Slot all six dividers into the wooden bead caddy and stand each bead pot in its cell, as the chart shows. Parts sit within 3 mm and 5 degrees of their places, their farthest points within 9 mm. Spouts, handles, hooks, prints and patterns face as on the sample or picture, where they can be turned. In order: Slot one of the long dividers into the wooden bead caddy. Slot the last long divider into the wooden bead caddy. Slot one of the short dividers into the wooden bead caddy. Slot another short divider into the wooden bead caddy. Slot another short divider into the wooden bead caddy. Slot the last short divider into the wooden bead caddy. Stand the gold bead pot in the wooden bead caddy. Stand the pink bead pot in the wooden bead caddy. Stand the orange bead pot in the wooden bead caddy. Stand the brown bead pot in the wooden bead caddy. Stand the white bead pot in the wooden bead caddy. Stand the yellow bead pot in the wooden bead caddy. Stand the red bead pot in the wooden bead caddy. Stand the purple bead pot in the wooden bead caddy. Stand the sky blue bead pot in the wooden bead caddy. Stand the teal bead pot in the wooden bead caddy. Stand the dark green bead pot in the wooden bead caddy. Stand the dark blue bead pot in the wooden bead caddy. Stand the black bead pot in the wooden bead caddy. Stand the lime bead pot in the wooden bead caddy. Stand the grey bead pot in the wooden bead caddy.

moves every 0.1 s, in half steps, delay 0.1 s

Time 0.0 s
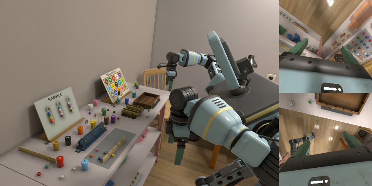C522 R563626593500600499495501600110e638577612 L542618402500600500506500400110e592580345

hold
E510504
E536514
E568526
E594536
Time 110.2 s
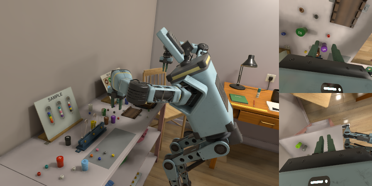C522 R568627700500600500592500461013e645572706 L475649542500600501593500463042e506590471

L445512432500494500500
L462516456500496502500e510506486
L477516476
L490508490
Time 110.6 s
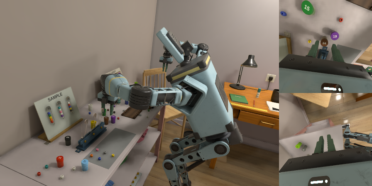C522 R568627700500600500592500461013e645573706 L463652527500600501595500467042e509594465

hold
hold
hold
L498520500
L498540500
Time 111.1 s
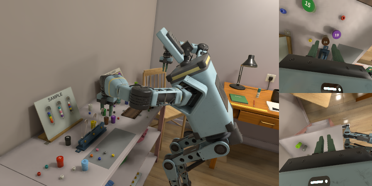C522 R568627700500600500592500461013e645573706 L462653526500600500595500468042e510594465

L498544498
L500532500
L500518500
hold
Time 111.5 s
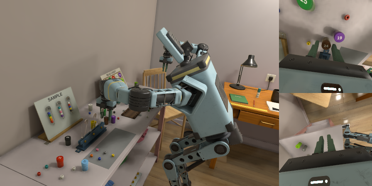C522 R568627700500600500592500461013e645573706 L462660526500600500595500468042e509597465

hold
L500500500500500500483
hold
hold
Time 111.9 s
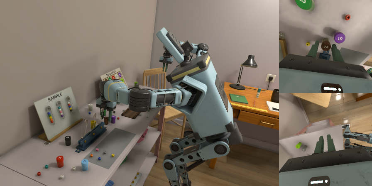C522 R568627700500600500592500461013e645573706 L462661526500600500595500468040e509597465

hold
hold
hold
L500480500500500500504
L500456502500496500500
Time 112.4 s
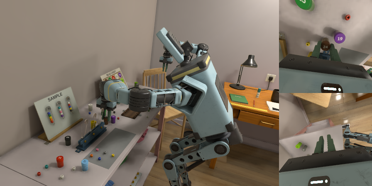C522 R568627700500600500592500461013e645573706 L462661526500600500595500468029e509597465

L497428515500486500500e498468511
L496418533500474500500
L496438572500464500500
L504470605498456500500
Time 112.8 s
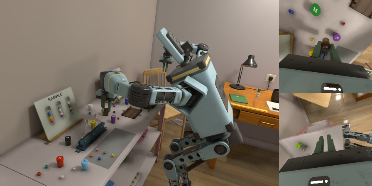C522 R568627700500600500592500461013e645573706 L461646531499600501598501481028e508592467

L527494617498450498500
L552502613500446500500e471476568
L571504603502444502500
L579502600502444500500
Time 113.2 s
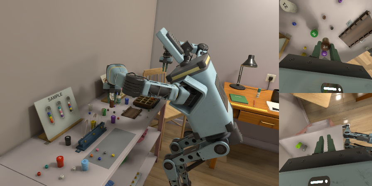C522 R568627700500600500592500461013e645573706 L468645555500600499598501518028e500586483

L582502597500444500500
L584502597500444500500e487472575
L584502597500444500500e491470585
L584502595500446500500e494476590
